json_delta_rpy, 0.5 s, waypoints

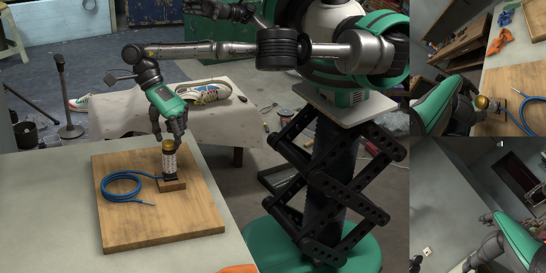R 267 -434 1093, 77 63 0, 59 -72 35, 96, tips 15 -12 123, 21 106 124, 4 106 125, -13 107 122, -28 104 102. L 586 100 955, -1 0 -100, 44 -90 -1, 25, tips 15 -19 124, 15 -75 125, 6 -44 74, -10 -40 66, -21 -39 60. Base. Camera 920 1068 1583, -35 -78 -52, -91 41 0

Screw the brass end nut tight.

{"right": {"position": {"x": 0.1, "y": 0.3, "z": 0.1}}, "left": {"position": {"x": -0.1, "y": 1.2, "z": 0.2}, "rotation": {"roll": -0.7, "pitch": -0.4, "yaw": -1.4}, "grip": 0.18, "thumb": {"thumb_x": 0.0, "thumb_y": -5.0, "thumb_z": 0.0}, "index": {"index_x": 0.0, "index_y": 6.0, "index_z": 0.0}, "middle": {"middle_x": -0.1, "middle_y": -0.2, "middle_z": 0.3}, "ring": {"ring_x": -0.1, "ring_y": 0.0, "ring_z": -0.1}, "little": {"little_x": 0.3, "little_y": 0.0, "little_z": 0.1}}, "base": {"forward": 0.0, "left": -0.2, "turn_left": 0.0}}
